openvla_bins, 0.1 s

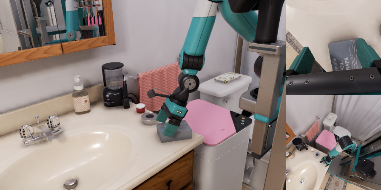R 82 115 887, -41 86 29, -16 -38 91, 94. Camera 679, -5 -92 -40

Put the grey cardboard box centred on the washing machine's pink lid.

134 122 130 129 129 125 255
